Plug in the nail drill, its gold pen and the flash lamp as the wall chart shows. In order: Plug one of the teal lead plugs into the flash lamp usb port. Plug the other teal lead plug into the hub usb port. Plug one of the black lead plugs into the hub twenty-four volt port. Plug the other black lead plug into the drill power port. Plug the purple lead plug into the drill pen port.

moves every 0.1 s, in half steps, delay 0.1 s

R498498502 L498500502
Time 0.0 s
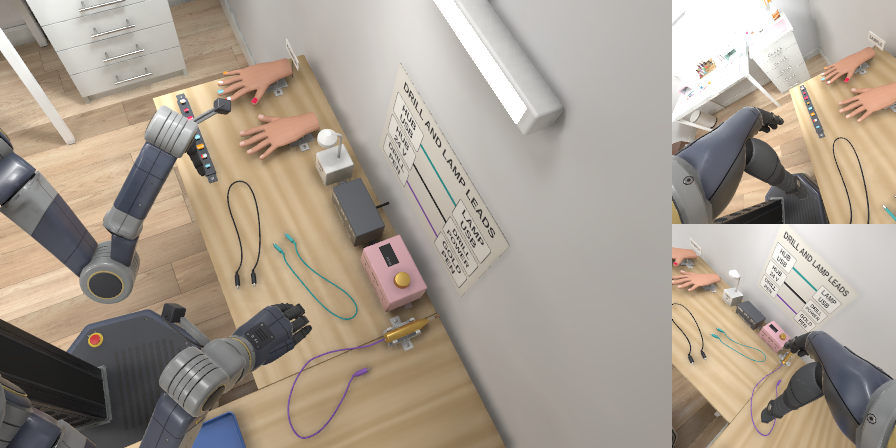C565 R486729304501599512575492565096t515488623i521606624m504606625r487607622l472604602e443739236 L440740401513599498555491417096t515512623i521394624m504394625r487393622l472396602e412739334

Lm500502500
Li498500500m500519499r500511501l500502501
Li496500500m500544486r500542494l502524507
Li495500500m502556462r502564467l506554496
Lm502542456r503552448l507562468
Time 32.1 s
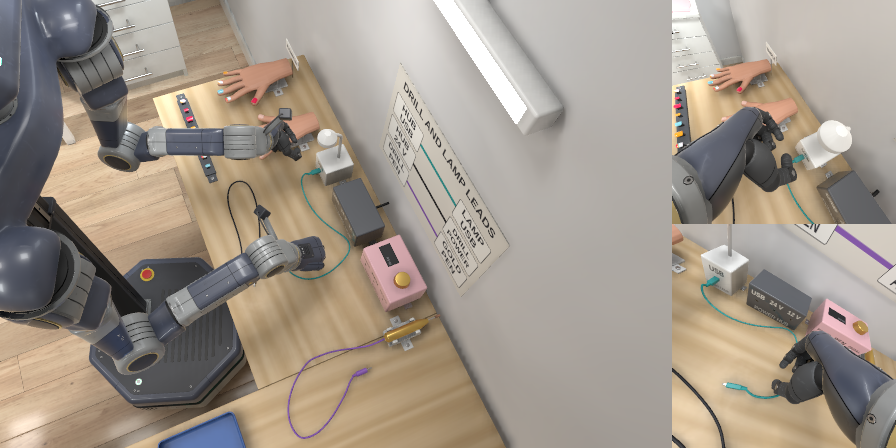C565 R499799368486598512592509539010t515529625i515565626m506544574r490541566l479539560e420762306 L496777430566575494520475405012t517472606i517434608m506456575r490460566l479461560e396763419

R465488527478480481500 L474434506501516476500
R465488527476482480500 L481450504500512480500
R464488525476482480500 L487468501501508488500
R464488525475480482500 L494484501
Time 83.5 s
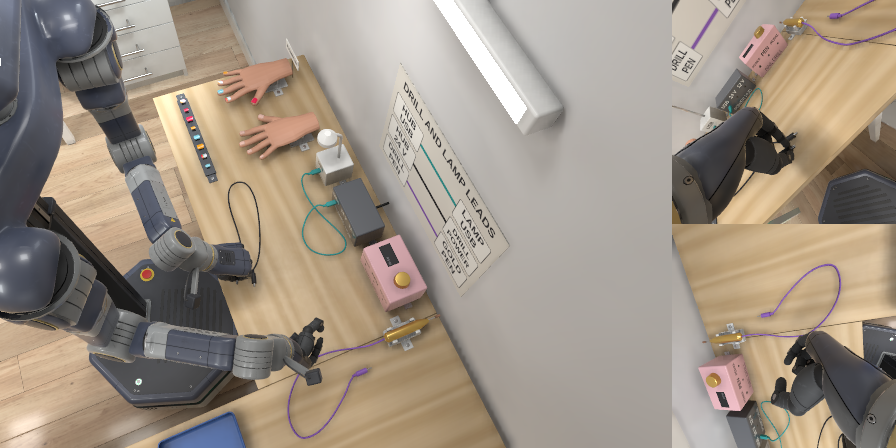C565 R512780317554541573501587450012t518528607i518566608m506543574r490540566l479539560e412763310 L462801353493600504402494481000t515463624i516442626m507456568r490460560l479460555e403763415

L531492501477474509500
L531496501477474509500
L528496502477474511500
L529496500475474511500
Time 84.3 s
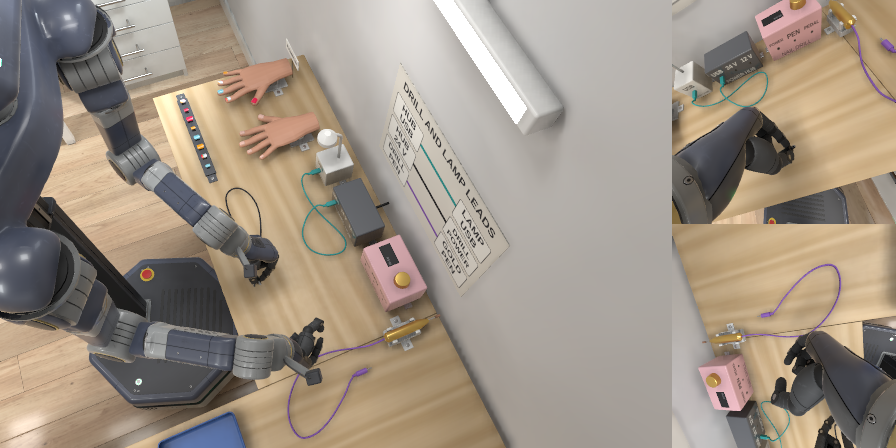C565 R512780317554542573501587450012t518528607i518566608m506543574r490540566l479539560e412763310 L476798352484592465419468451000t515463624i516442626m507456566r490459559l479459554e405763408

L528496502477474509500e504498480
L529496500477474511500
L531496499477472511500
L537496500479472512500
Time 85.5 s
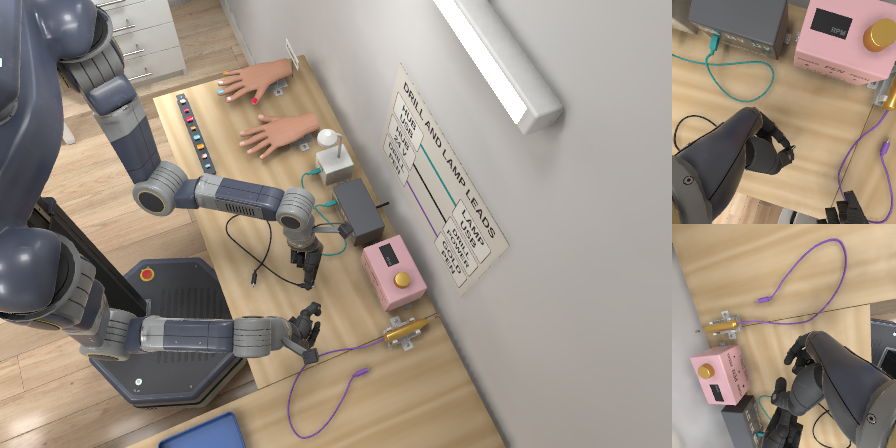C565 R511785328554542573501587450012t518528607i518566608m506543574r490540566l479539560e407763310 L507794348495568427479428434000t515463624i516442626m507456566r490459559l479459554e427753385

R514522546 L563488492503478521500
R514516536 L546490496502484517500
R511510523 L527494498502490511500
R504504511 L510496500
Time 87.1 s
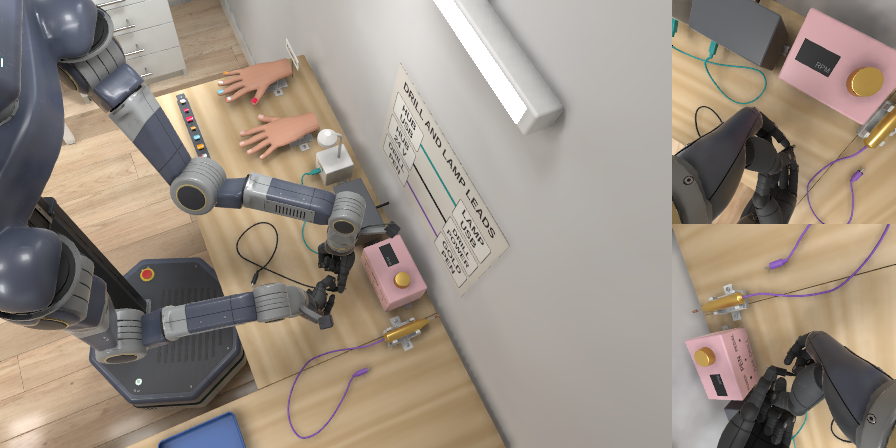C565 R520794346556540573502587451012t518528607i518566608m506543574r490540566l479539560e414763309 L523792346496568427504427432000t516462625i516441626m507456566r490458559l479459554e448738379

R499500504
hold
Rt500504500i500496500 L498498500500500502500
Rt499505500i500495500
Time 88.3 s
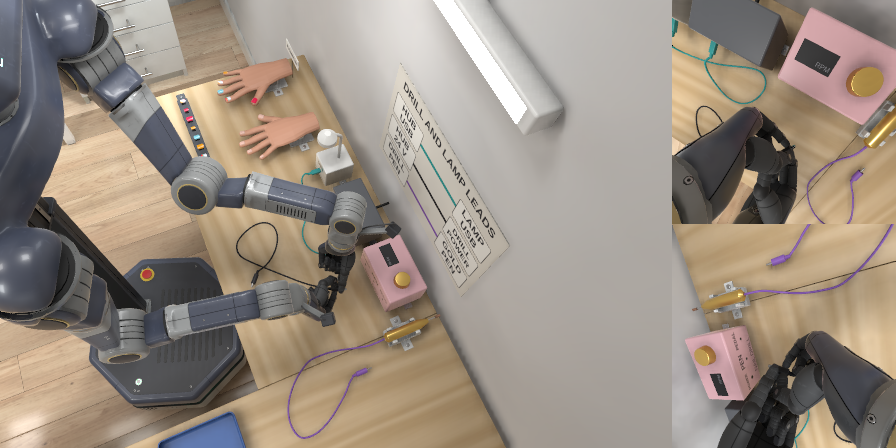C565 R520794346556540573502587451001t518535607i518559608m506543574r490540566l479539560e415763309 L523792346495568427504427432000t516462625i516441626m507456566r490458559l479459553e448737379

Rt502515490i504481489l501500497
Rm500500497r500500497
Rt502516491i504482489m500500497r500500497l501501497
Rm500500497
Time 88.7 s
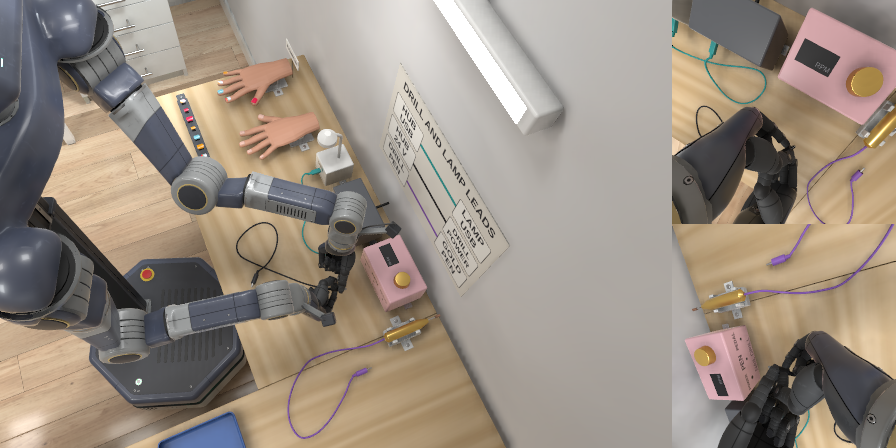C565 R521794346556540572502587451000t518536605i518557608m506543571r490540563l479539557e415763309 L523792346495568427504427432000t516463625i516441626m507456566r490458559l479459553e448737379

Ri504482488m500500497r500500497
Rm500500497r500500497l500500498 Lt501494498i501505499
Lt500498500i500502500
Rm500500497r500501497l500500498 L497498503t500501500i500499500
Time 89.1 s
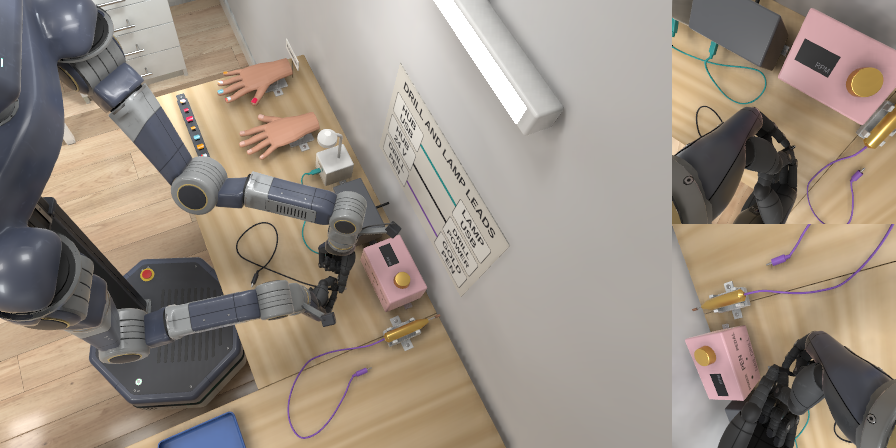C565 R521794346556540572502587451000t518536606i518557608m507544567r490540559l479540554e415763309 L523792346496568427504427432000t516463625i516441626m507456566r490458559l479459553e448737379

L502490511t500502500i500498500
L507480522500500498500t500503500i499496500
Rt502514491i503484489m500501498r499501499l500501499 L516466540t500504500i499495500
R497500503t502510494i503488492r499501499 L514460554500502498500i500497500m500501503r500501503l500501502
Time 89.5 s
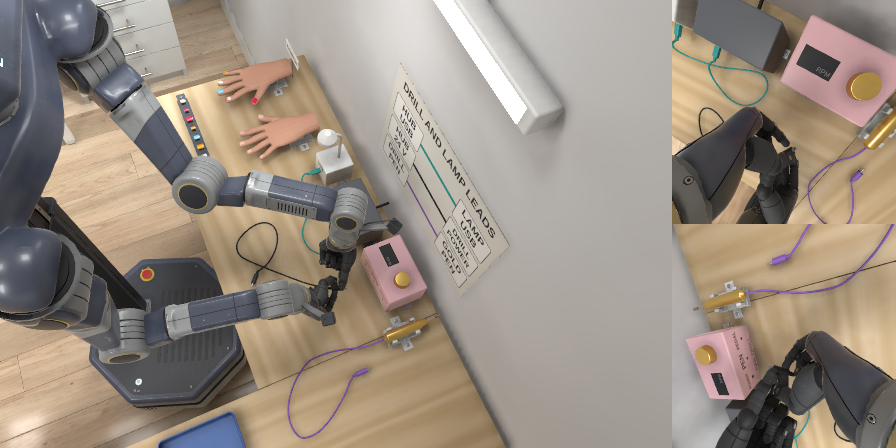C565 R521794346556540573502587451000t517536606i518557608m507544565r491541557l479540552e415763309 L524789348496568427504427432002t515465625i516439626m507456566r490458559l479459553e449737380

R495504513496496499500t501506497i501491495m500501498l500501499 L499462569506504493500t500506499i500496499m500501505r500502503l500500503
R491506529494490499500i502491495m500501499r500501499l500501499 L475470583509506488500m500500505r500503504
R486510552490484500500 L459476589512508484500m500500505r500501503l500500502
R484516572484480500500t501507496r500502499 L451482591514510483500m500500502l500500502e447550525
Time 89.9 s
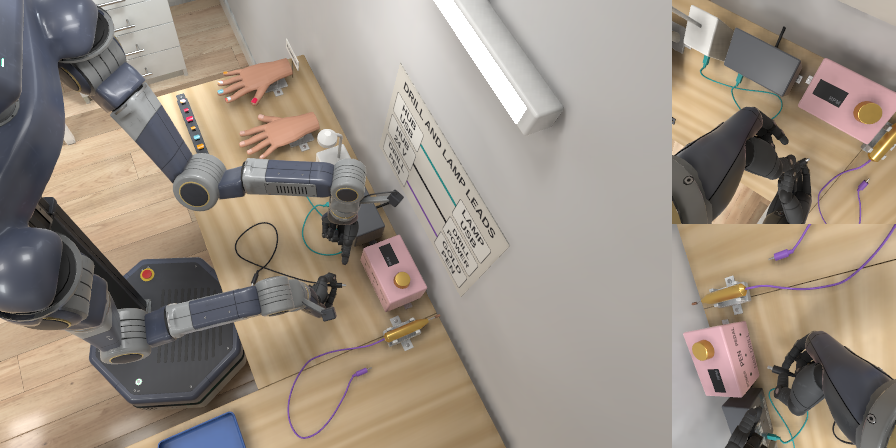C565 R520795349554541574505586449000t518535606i519556608m507545562r490542556l478541551e415763309 L524782363498571430498430429010t515471624i515435625m507457571r491460562l478459556e446741383

R483520586482476500500 L448488593515512481500m500500502r500500502e444548529
R481522594479472501500t501508496 L450492593512512482500r500500502l500501501
R480524598479472501500i501491494 L450496593512510482500r499499502l501502502
R481524596480472500500t502509495i501490494e556488515 L450500593514510483500
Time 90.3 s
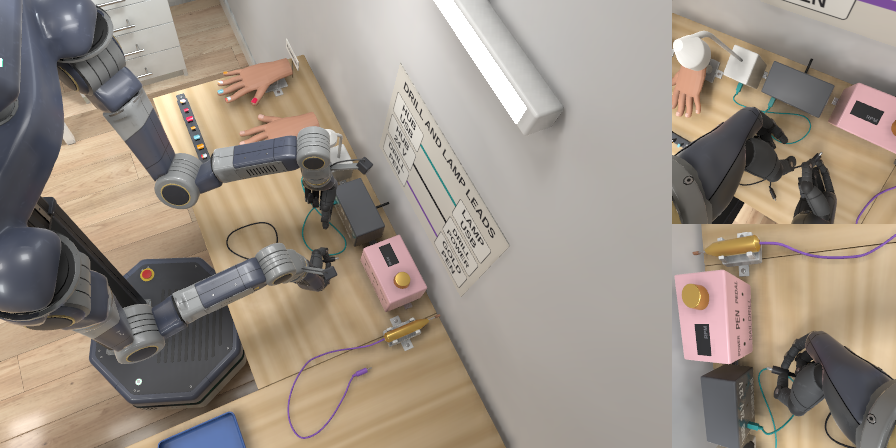C565 R515800368540552576515578439001t518535606i520556608m507545562r490543555l478542551e422762311 L513779384503578438483439423012t515472624i515434625m507457573r491461565l478459558e434752390

R484520589482474500500t502510495 L450506593514510483500
R491518576484478500500t502511494i502489493 L451512591515510481500
R503516558489484502500t502512494i503488493 L449518589515510481500
R518512539494490501500t502513493i503487492 L452520588512510482500
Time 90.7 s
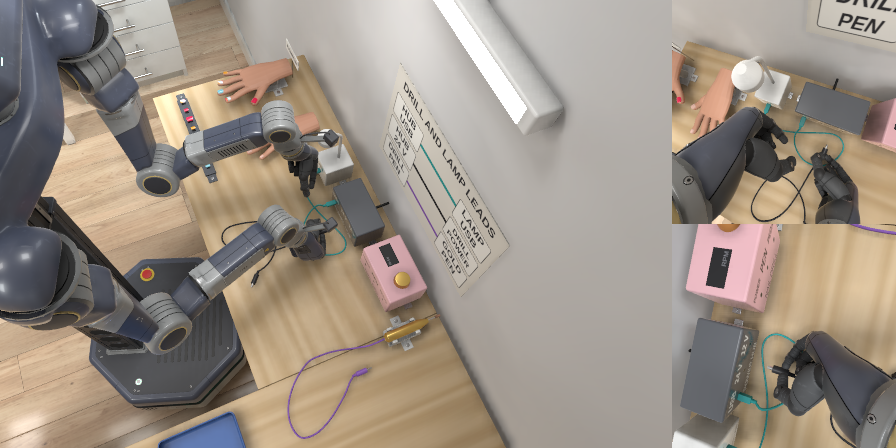C565 R512806388525562574527569433001t518535606i519556608m507545562r490543555l478542551e434759316 L502781405510584446469451419012t515472624i515434625m507457574r490460566l479461560e419760401

R523510524t502514493i503486491 L455518580512508484500
R522506513 L462516569511506486500
R513502505 L470512551508506490500
L481508529
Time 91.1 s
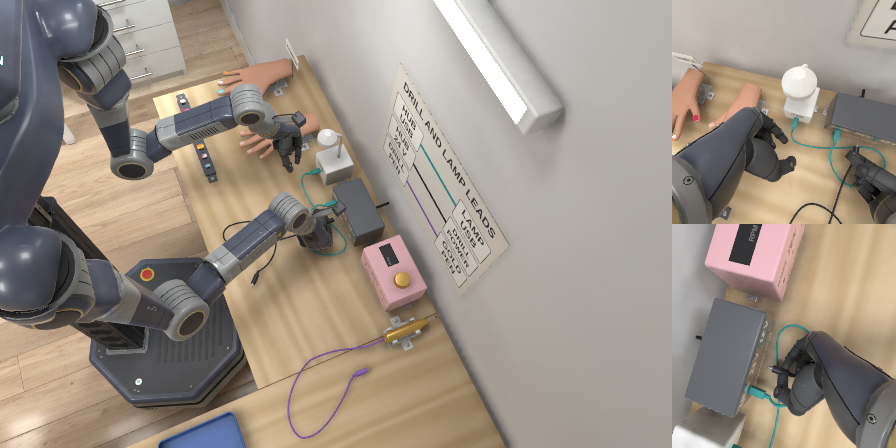C565 R516808394522565573530567432001t518535606i519556608m507545562r490543555l478542551e441756321 L493785424517587453458463417012t515472624i515434625m507457574r490460566l479461560e402763412

L491504512503500497500
hold
L498498498500500500500
hold
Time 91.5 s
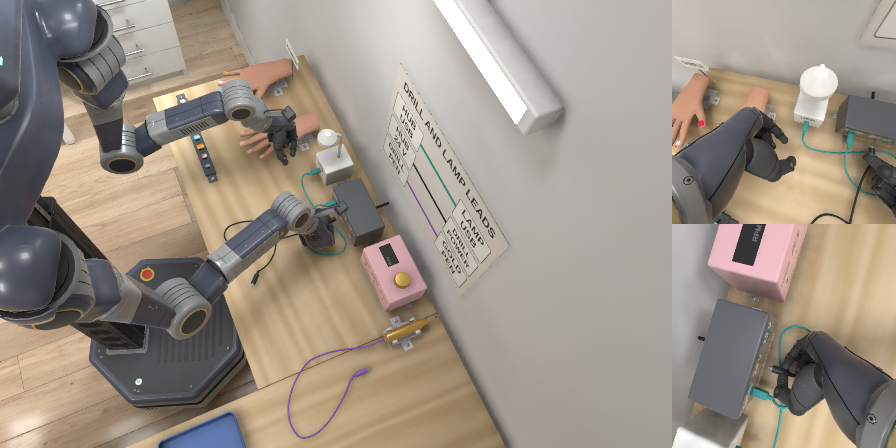C565 R517809395522565573530567432001t518535606i519556608m507545562r490543555l478542551e442755321 L491786428519587455456467417012t515472624i515434625m507457574r490460566l479461560e397763415

hold
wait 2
L497500497
hold
hold
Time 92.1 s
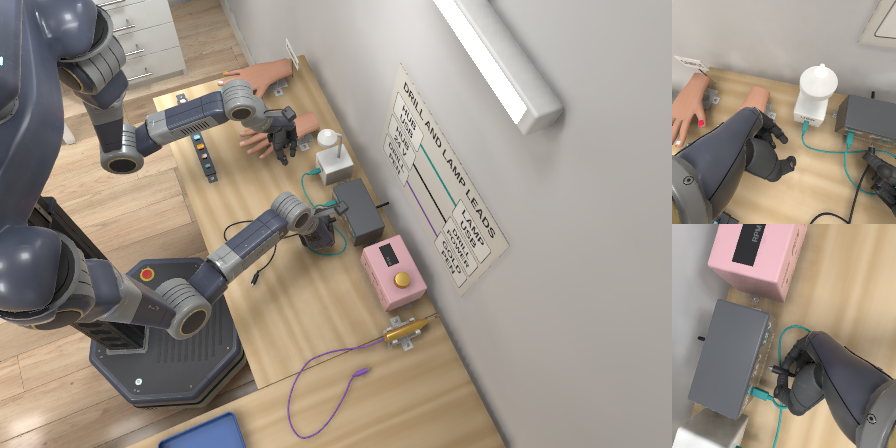C565 R517808395522565573530567432001t518535606i519556608m507545562r490543555l478542551e442755321 L490786428519587455456466417012t515472624i515434625m507457574r490460566l479461560e397763415

L498498498
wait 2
R503500497
R507500495
R507498497
R506498501
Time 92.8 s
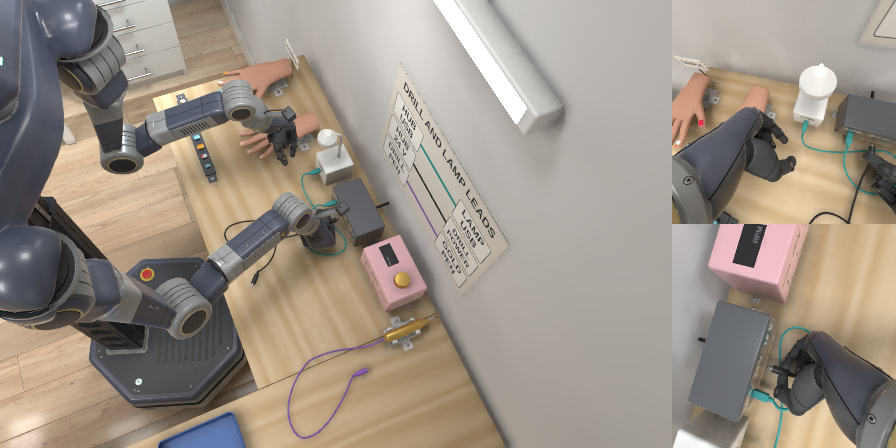C565 R518809394522565573530567432001t518535606i519556608m507545562r490543555l478542551e442755321 L490786428519587455456466417012t515472624i515434625m507457574r490460566l479461560e397763415

R503500503
R504498501
R504498501
R504498501
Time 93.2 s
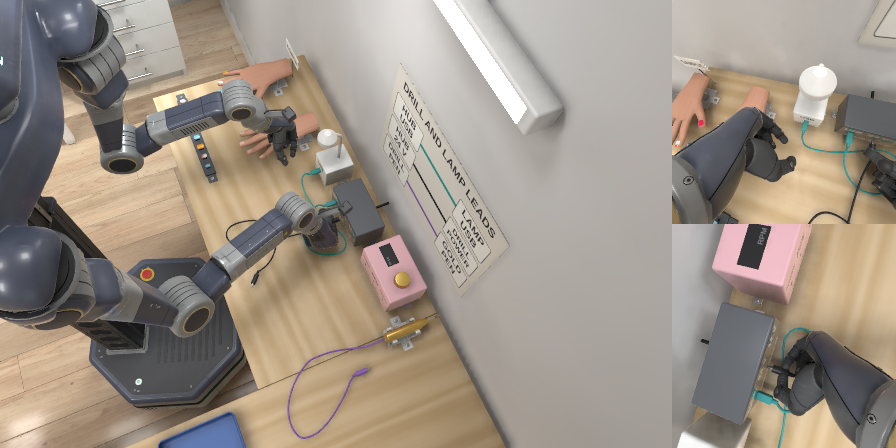C565 R519809395522565573530567432001t518535606i519556608m507545562r490543555l478542551e443754322 L490786428519587455456466417012t515472624i515434625m507457574r490460566l479461560e397763415

R506498501
R508496502
R507494504
R507494504t503516491i504484489
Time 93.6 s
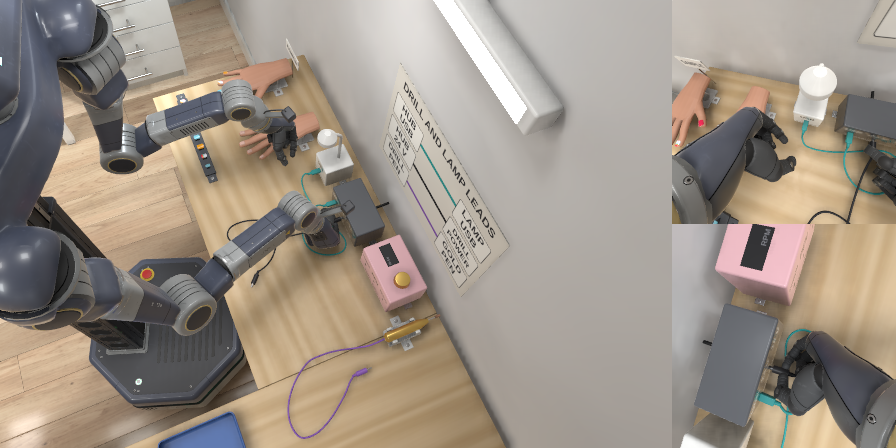C565 R520809395521565573530567432000t517535606i519556608m507545562r490543555l478542551e444754323 L490786428519587455456466417012t515472624i515434625m507457574r490460566l479461560e397763415

R509494504t503518490i504482488
R513494505
R513494505t504518490
R515492507
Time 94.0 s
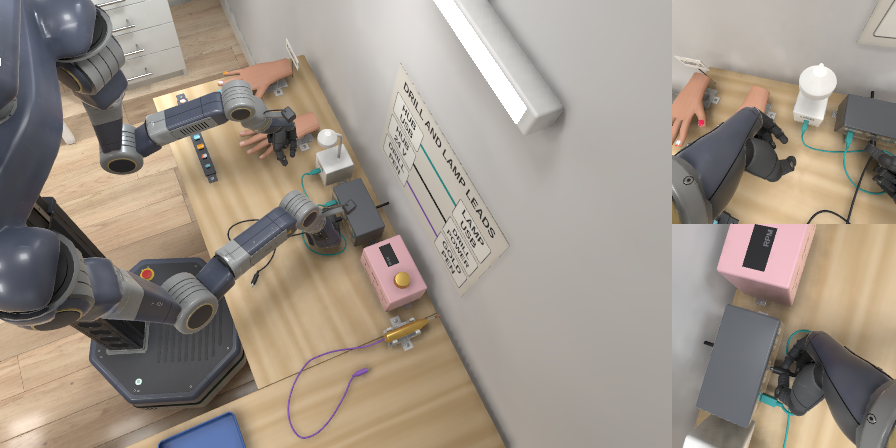C565 R521809395521565573529567432000t516535606i519556608m507545562r490543555l478542551e445753323 L490786427519587455456466417012t515472624i515434625m507457574r490460566l479461560e397763415

R517492508
R519492508
R517494508
R517492508
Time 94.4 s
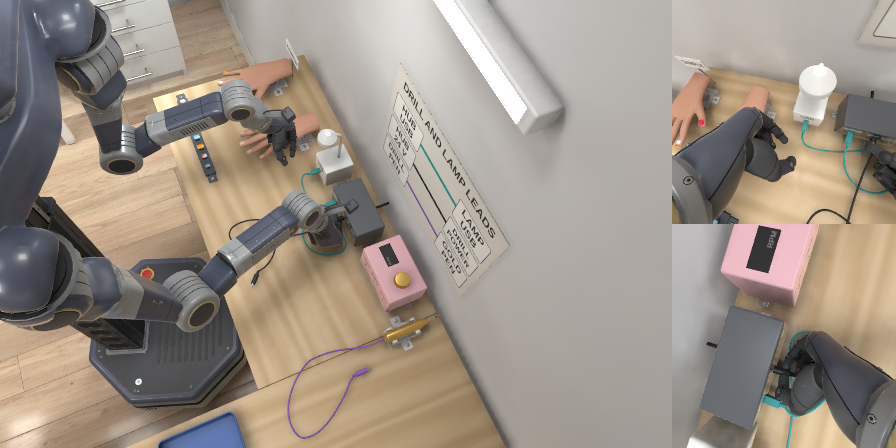C565 R522809396521565573529567432000t516535606i519556608m507545562r490543555l478542551e447752324 L490786427519587455456466417012t515472624i515434625m507457574r490460566l479461560e397763415

R519492508
R521492509t504518490
hold
hold
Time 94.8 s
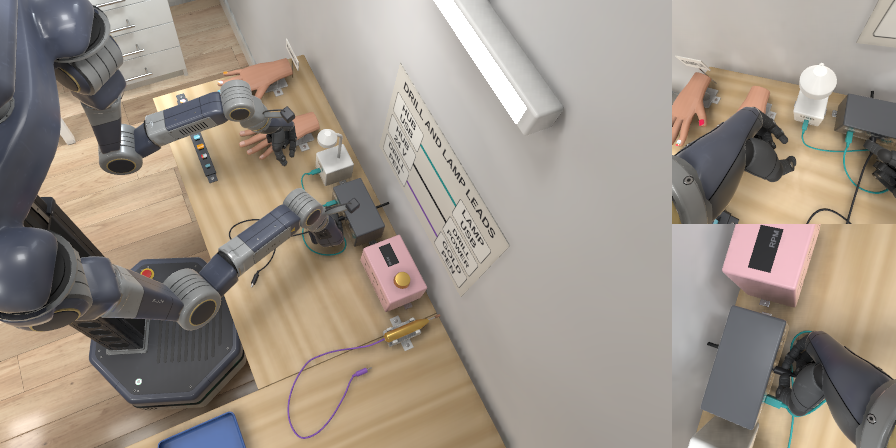C565 R523809396521565573529567432000t515536605i518556608m507545562r490543555l478542551e447752325 L490786427519587455456466417012t515472624i515434625m507457574r490460566l479461560e397763415

R511494505
R504496501
R496498499
R493498496
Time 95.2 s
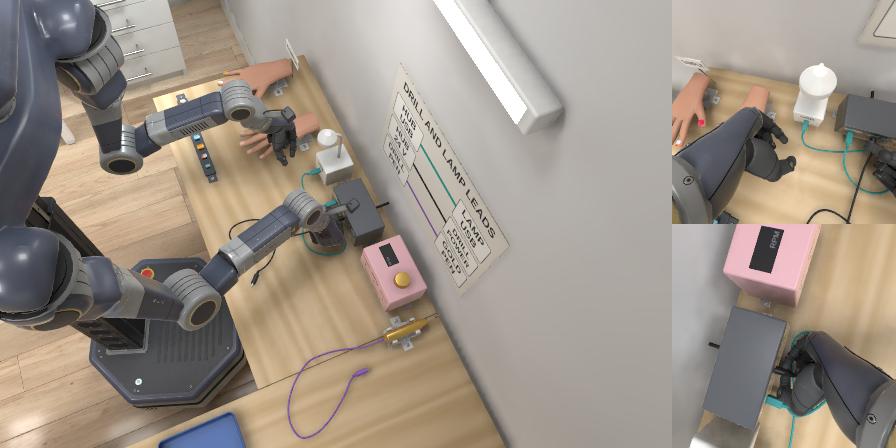C565 R523809396522565573529567432000t514536605i518556609m507545562r490543555l478542551e447752325 L490786428519587455456466417012t515472624i515434625m507457574r490460566l479461560e397763415

R493498496
hold
hold
hold
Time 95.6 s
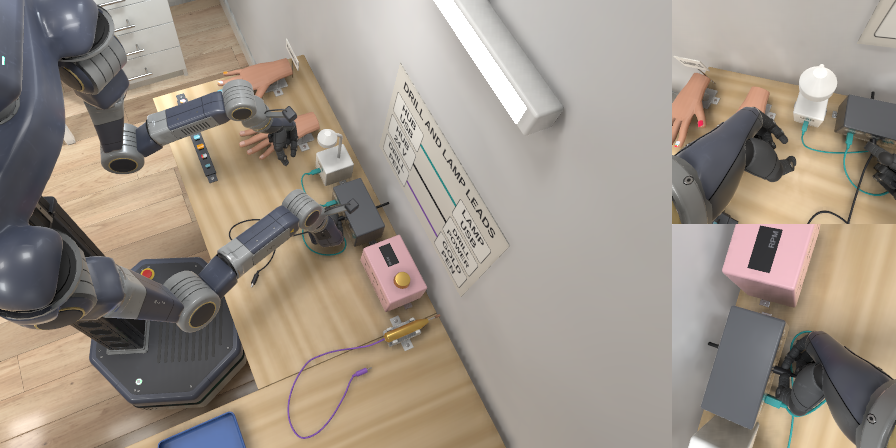C565 R523809396522565573530567432000t516536606i519556609m507545562r490543555l478542551e446753324 L491786428519587455456466417012t515472624i515434625m507457574r490460566l479461560e397763415

hold
Lt499504501i499495501
Lt500516503i499482503
Lt500530501i500472501
Lt500534498i500468497
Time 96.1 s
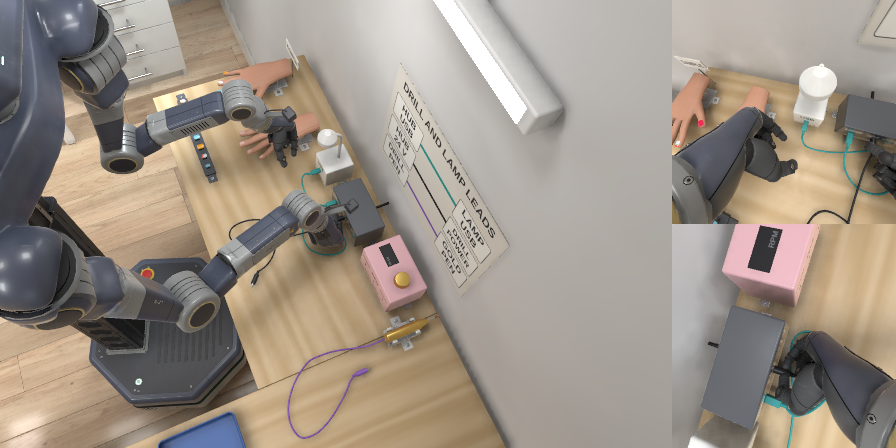C565 R523809396522565573530567432000t516536606i519556609m507545562r490543555l478542551e446753324 L491786428519587455456466417027t515481626i514422628m507457574r490460566l479461560e397763415

Lt500525497i501478496
hold
Lt500505499
hold
Rt502514492i503486490 L497498497500502500500t500496501i500504501
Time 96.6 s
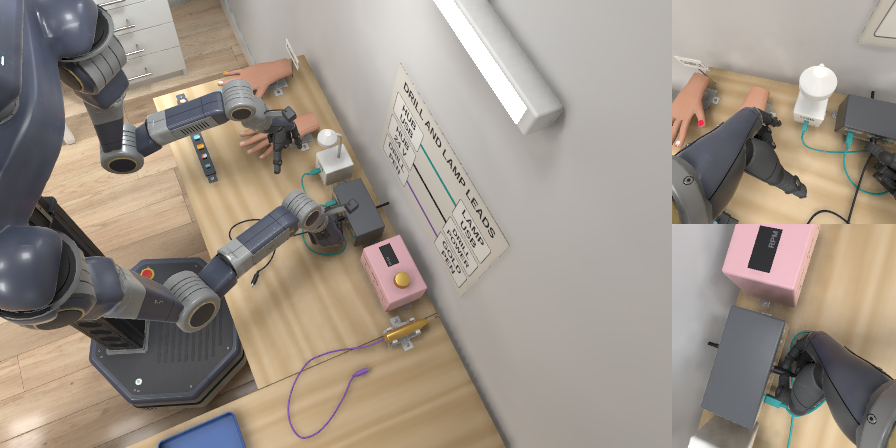C565 R523809396522565573530567432000t516536606i519556609m507545562r490543555l478542551e446753324 L491786428519587455456466417071t515511623i515395624m507457574r490460566l479461560e397763415

Rt501505497i501495497 L494500490500506498500t500486501i500511501
Rt500499500i500501500 L492502482499510496500i499512501
Rt500498500i500502500 L491504467499520494500t501489501i500513495
Rt500496502i499503500 L487506456500528492500i500513488
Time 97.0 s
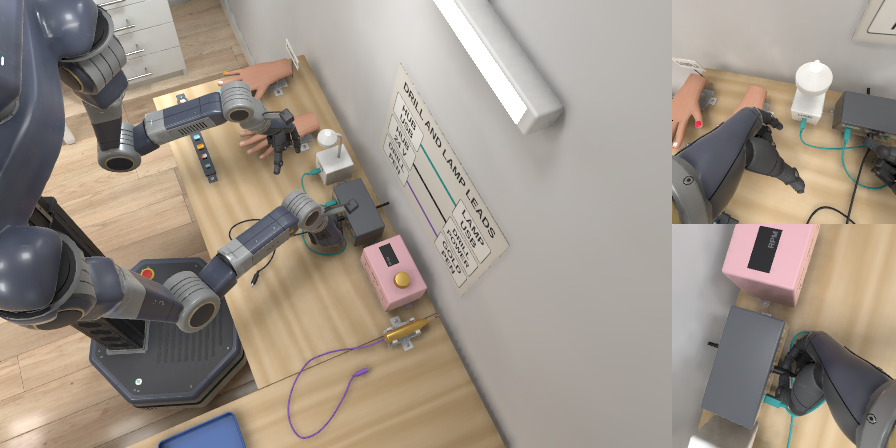C565 R522808396522565573530567432001t516535606i518557609m507545562r490543555l478542551e446753324 L490787425517587453450467420052t515499626i515407625m507457574r490460566l479461560e393762417

Rt500495501i499504499 L486508452498530489500t500498497i501513483
R498498498t500491500i498510499m500499505r500498504l500498504 L485508449498532489500t500495493i501511487
R496490489t501494500i499508499m500498507l500499503 L485508447498534489500t500491486i502510494
R493482478t502499499i500503499m500499508r500498507l501498506 L486510446498534489500t500489484i501510499
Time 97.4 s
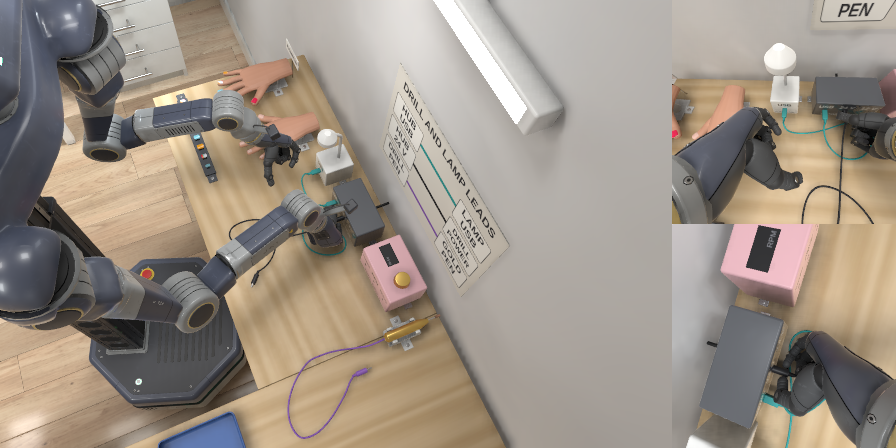C565 R522808396522565573530567432009t516529607i518562609m507545563r490543556l478541551e446753324 L487789415513586450433470432040t516495623i516422609m507457574r490460566l479461560e387761422

R494474462i500500499m500500506 L486510446498534489500t501489488
R496470446i500499500m500500505r500500502l500500503 L486508446498534489500t501490494i500505500e484490527
R506472428r500500502l500500502 L485508447498534489500t501490498i500504500
R515480415r500500502l500500502 L485508447498534489500t500495499i500501499
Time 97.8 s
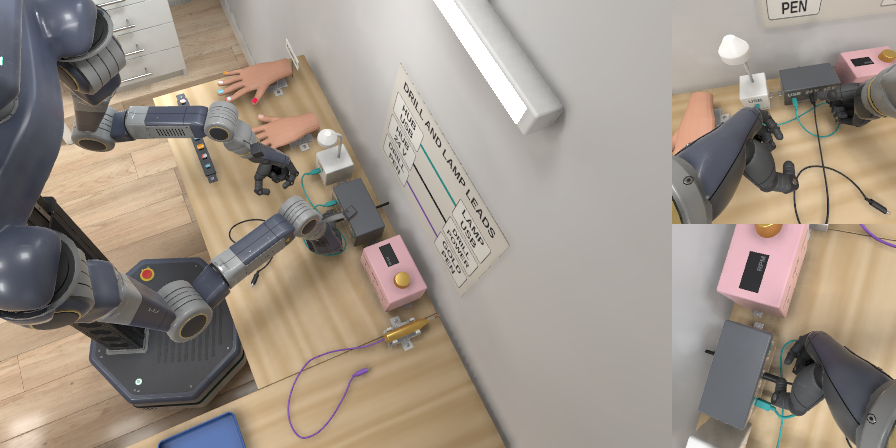C565 R521803388522565573530567432012t517528606i517566608m507544572r490541563l479539557e442756319 L484791403506584447415476453021t516481607i517432608m507457574r490460566l479461560e382759427

R521486408l501499502 L485508447498534489500t500500499i501503499m500500499r500500498l500499498
R523486405r500500502 L485510447498532489500t500499500i500501500m500500501r501500500l500499500
R525484405 L486510446498532489500t501497500
R523486405r500499501 L486508446498534489500r500500501l500501501
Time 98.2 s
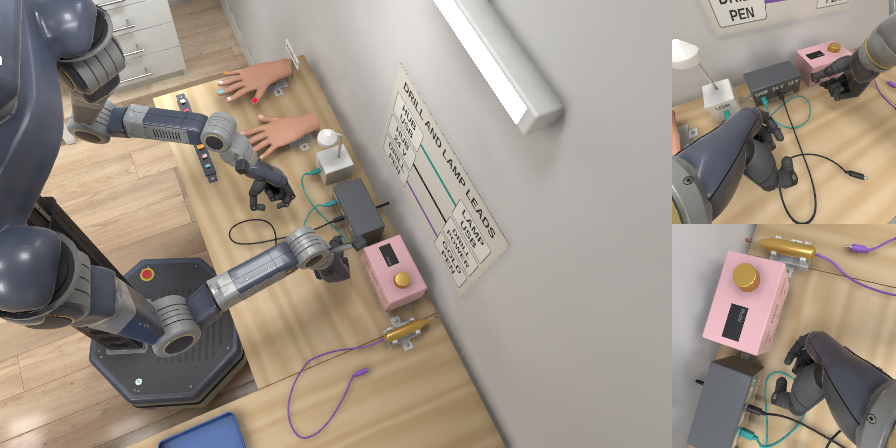C565 R526800368522565573530567432011t518528606i517566608m507543574r490541565l479539559e437758312 L481793392498584445404483477016t517476606i518435607m507457573r490460565l479460559e380757431

R523486405e502500474 L485508447498534489500t500500499i500501500
R523486405 L485508447498534489500t500498499i501503499m500500498r499500498l500500499
R525484405 L486508446496534489500t500499500i500501500m499500500r499500500l501500500
R523484405 L485510447496532489500t500497500i500502499m500500498r500500499l500500499
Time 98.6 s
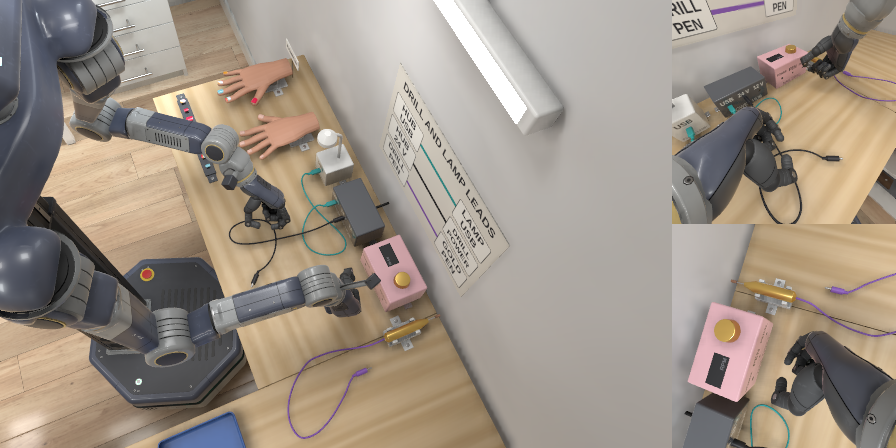C565 R532797347522565573530567432011t518528606i517566608m507543574r490540566l479539559e437758307 L478795380490584446401490503012t517474606i518436608m507457574r490460566l478461559e382758432

R521486404 L486520454498530491500t500499501i499498501m500500501r500500501l500500501
R523486407 L488528460500526492500i500498500
R521486417 L493530478r500500501
R518488430 L495528493500504498500
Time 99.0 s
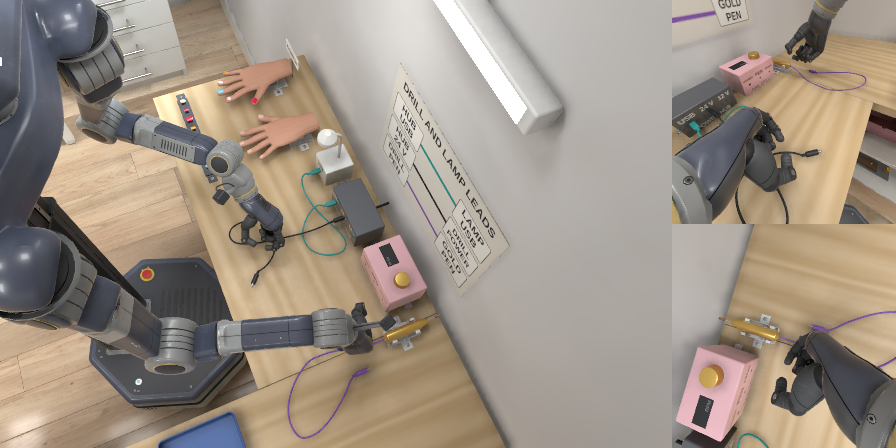C565 R538794326522565573530567432011t518528606i517566608m507543574r490540566l479539559e440756303 L475800369484584448404498526010t517471607i518436608m507457574r490460566l478461560e386759432

R511492449 L498516500
R505494468 L498504502
R501496486
hold
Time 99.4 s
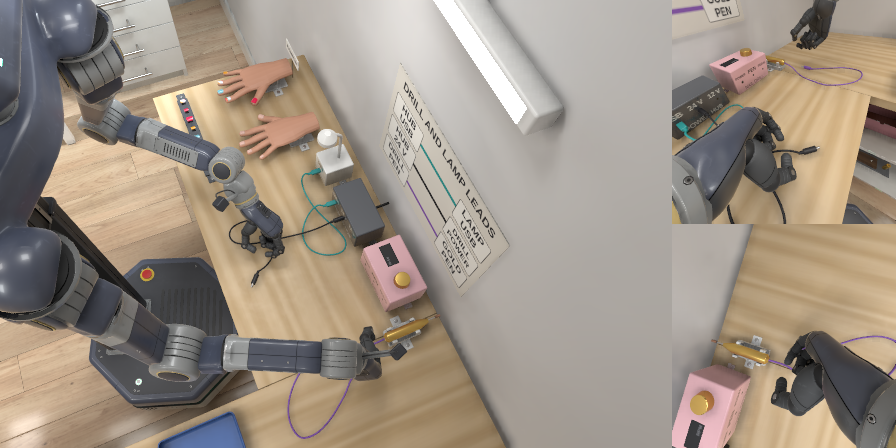C565 R541792314521565573530567432011t518528606i517566608m507543574r490540566l479539559e444755300 L475804368484584448404498528011t517471607i518435607m506457574r490460566l478461560e386759432

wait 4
R498498502
L500498502
hold
hold
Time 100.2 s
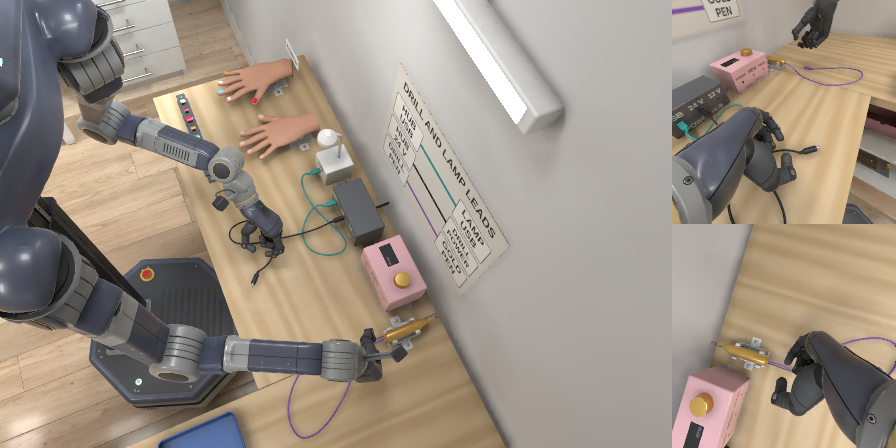C565 R541792313522565573530567432011t518528606i517566608m507543574r490540566l479539559e444754300 L475804369484584448404498528011t517471607i518435607m506457574r490460566l478461560e386759432

hold
L494506490
L492514482500502500500
L490522473500504500500
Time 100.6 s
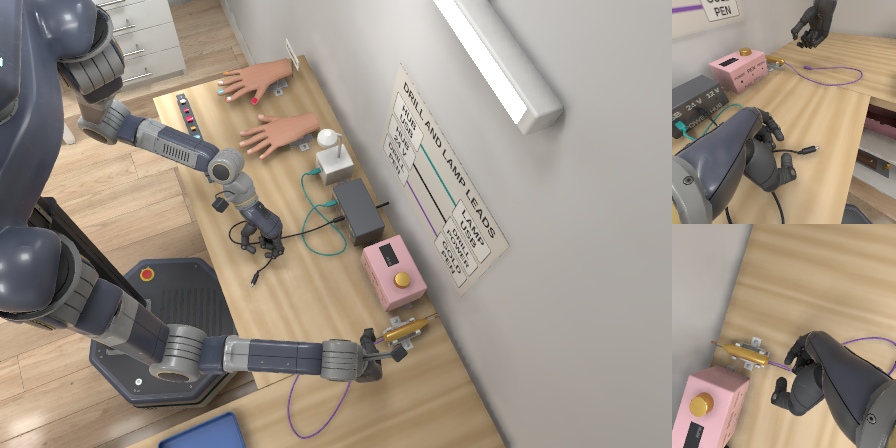C565 R541792313522565573530567432011t518528606i517566608m507543574r490540566l479539559e444754300 L475805367484584448404498528011t517471607i518435607m506457574r490460566l478461560e386759432

L487528464498504500500
L486530460498504500500
L487530464500504500500
R498498502 L491528477
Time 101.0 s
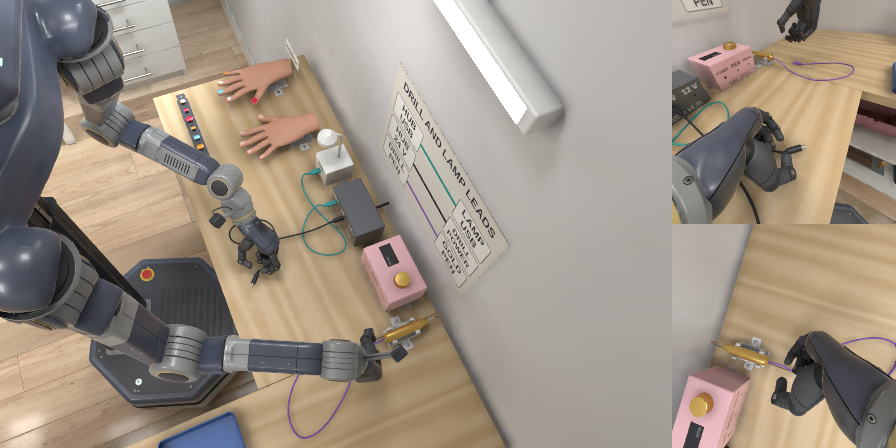C565 R541792313522565573530567432011t518528606i517566608m507543574r490540566l479539559e444754300 L472812359481584449405498532011t517471607i518435607m506457574r490460566l478461560e389760430

L492526488
L495522495
L498518498
hold
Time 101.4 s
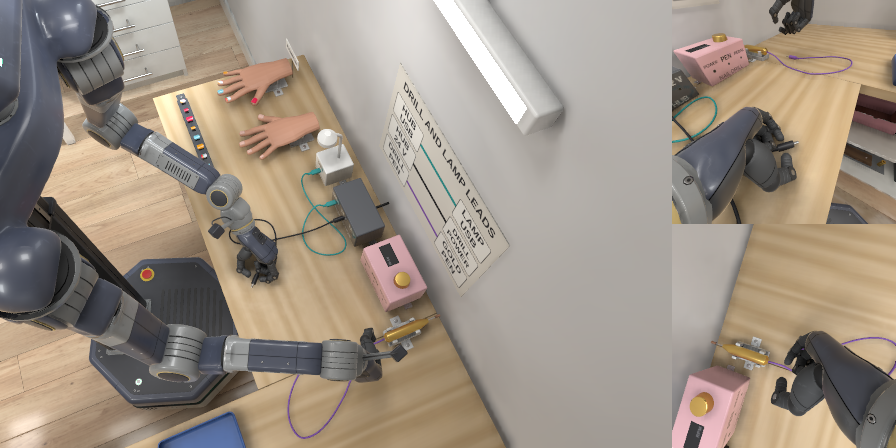C565 R541792313522565573530567432011t518528606i517566608m507543574r490540566l479539559e444754300 L472816357482584449405499532011t517471607i518435607m506457574r490460566l478461560e389760430

L496508501500502502500
Lt500495500i500505501
hold
Li500505500
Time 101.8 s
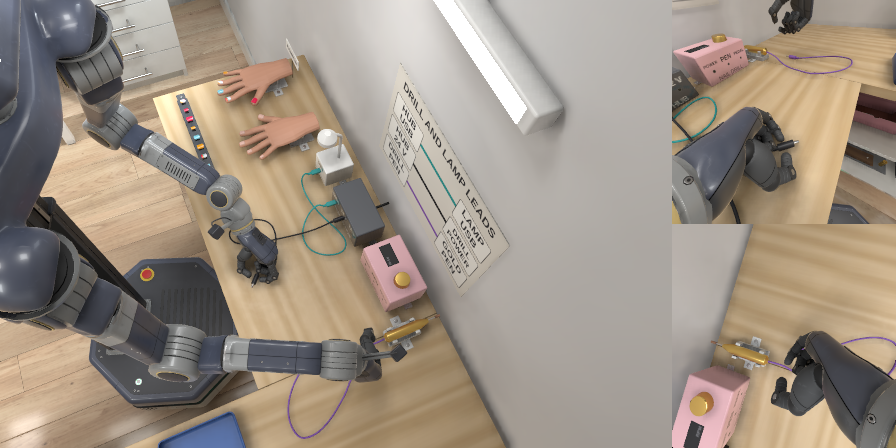C565 R541792313522565573530567432011t518528606i517566608m507543574r490540566l479539559e444754300 L472817357482584449405499532007t517469607i518437608m506457574r490460566l479461559e390760430

Li501506500
Lt500499500
Lt500498500i501505500
Lt500499498i500504498
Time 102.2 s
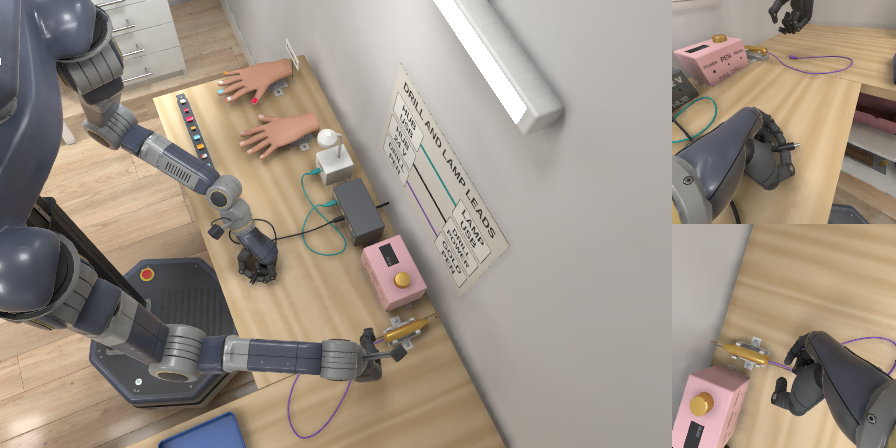C565 R541792313522565573530567432011t518528606i517566608m507543574r490540566l479539559e444754300 L472817357482584449405499532002t517466607i519443609m507457574r490460566l479461559e390760430

Lt501491495i502510494m500500497r500499498l500500498
Lt502484490i503516489r500500497l501500497
Lt503482490i504517489m500500497
Lt502482490m500500497r500500497l501499497
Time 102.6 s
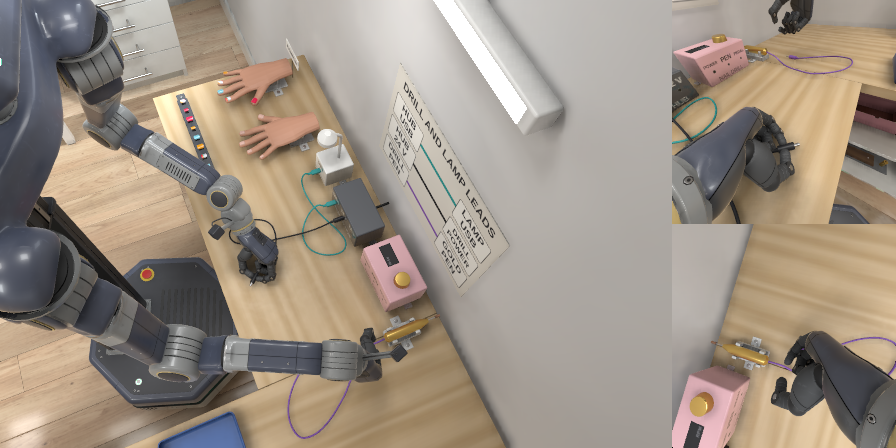C565 R541792313522565573530567432011t518528606i517566608m507543574r490540566l479539559e444754300 L472817357482584449405499532000t518466606i519444607m507457572r490460564l479461558e390760429

Li503517489m500500497r500500497
Lt502482489m500500497l500500498
Lt502481489i504518488m500500497r500500497l500500498
hold
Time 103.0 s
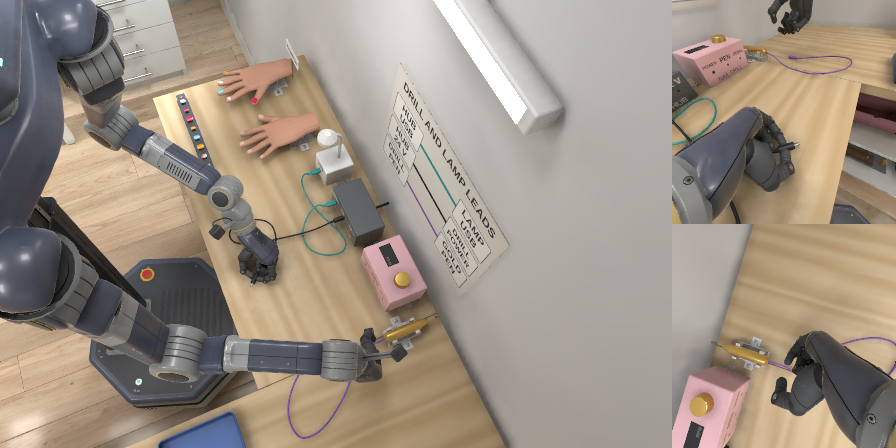C565 R541792313522565573530567432011t518528606i517566608m507543574r490540566l479539559e444755300 L472817357482584449406499533000t518465606i519445608m507457568r490460561l479460555e390760429

L494498501m500500497r500499497l501499498
L494484501e500498510
L498466502498496502500m500500497r500499498l500499498
L503452503497492503500t501485492i503515491m500499498r500499498l500500498
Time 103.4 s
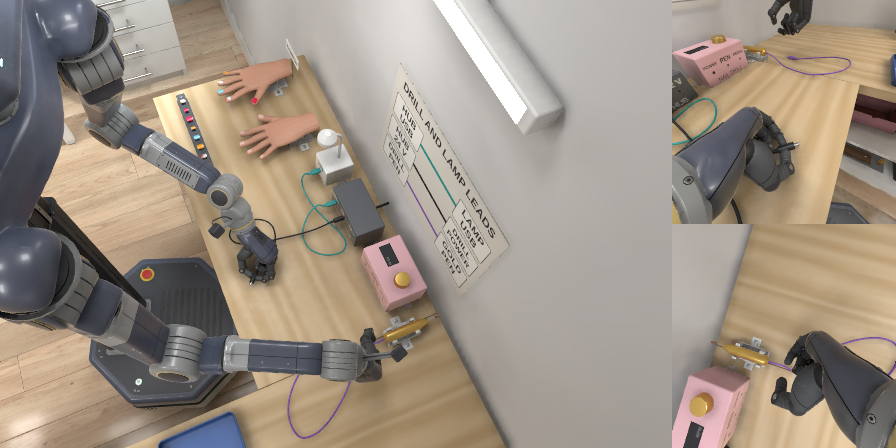C565 R541792313522565573530567432011t518528606i517566608m507543574r490540566l479539559e444755300 L472814357481584449405498533000t518465606i519445608m507457565r490459558l479459553e390760430

L512456503495484505500t501489495i502511494m500499498l500500498
L518472502492476508500t501491496i502509495r500499499l500499498
L522486501490470510500t501490495m500499499r499499499
L526490502490466510500r499498499
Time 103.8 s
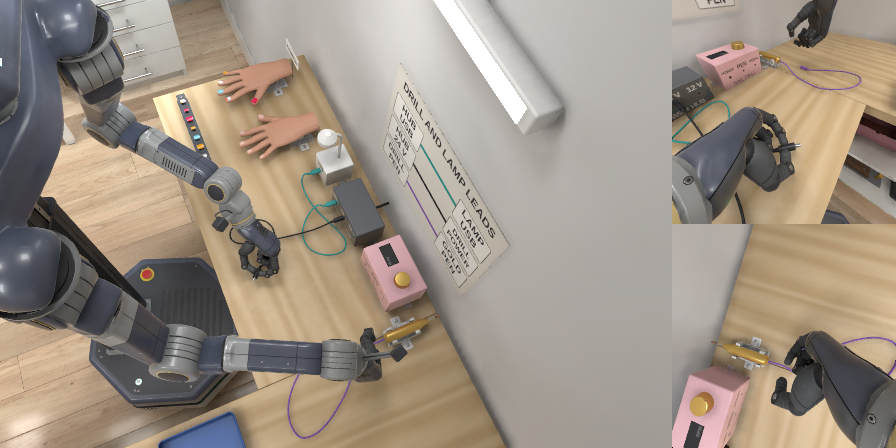C565 R541792313522565573530567432011t518528606i517566608m507543574r490540566l479539559e444755300 L475807357485580443402494518000t518466607i521445609m507456563r490458556l478459551e389760430

L526490502492466510500
L524490501492466510500
L524492501490466510500
L526492502490466510500
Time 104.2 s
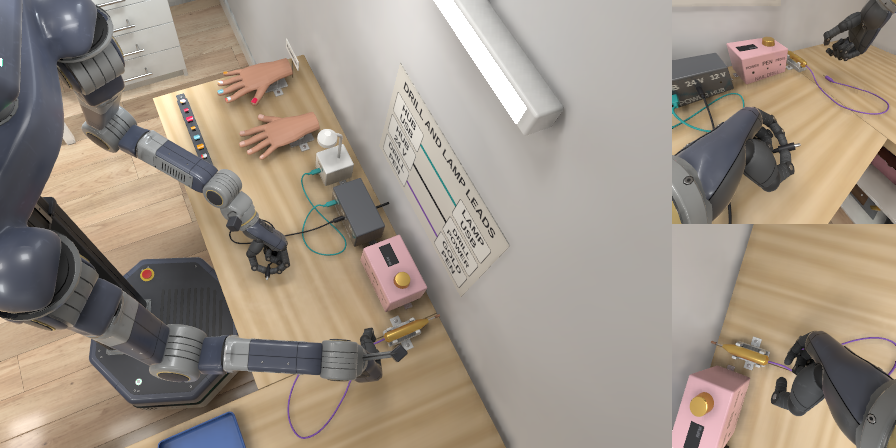C565 R541792313522565573530567432011t518528606i517566608m507543574r490540566l479539559e444754300 L481804357495575434401487493001t518466607i520445609m507455562r490457555l478458550e389760428

L524492501492466510500
L524492501492466510500
L524492501490466510500
L524494501490466510500
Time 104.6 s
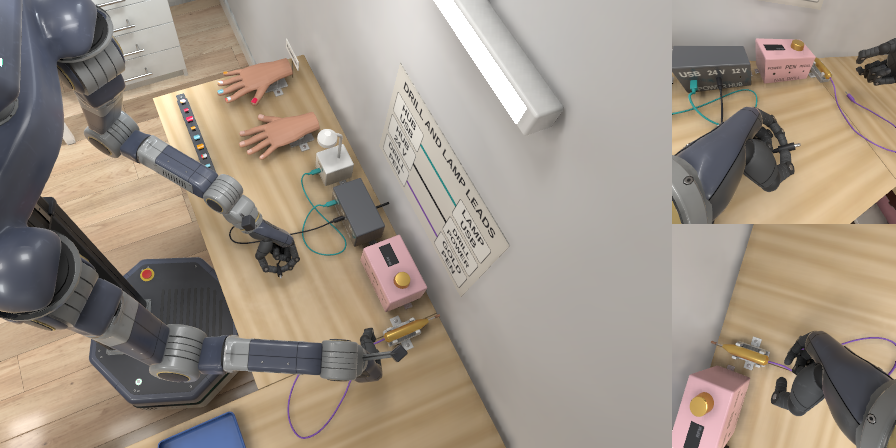C565 R541792313522565573530567432011t518528606i517566608m507543574r490540566l479539559e444754300 L488803357507570429407478469001t518466607i520445609m507455562r490457555l478458550e391761425

L524496501492466510500
L525496499492466510500
L525496499490466510500
L525496499490466510500
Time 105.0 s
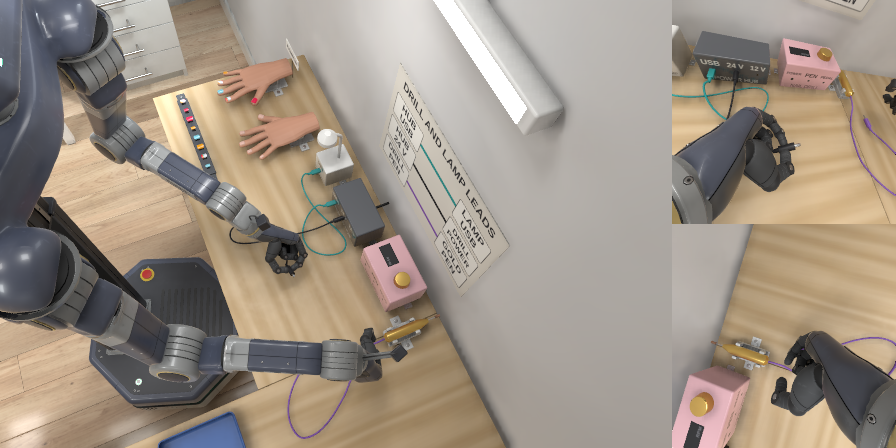C565 R541792313522565573530567432011t518528606i517566608m507543574r490540566l479539559e444755300 L494802357520566428420468449001t518466607i520445609m507455562r490457555l478458550e394762422

L525498499492466510500
L525500499492466510500
L523500499489466512500
L523502499489466512500
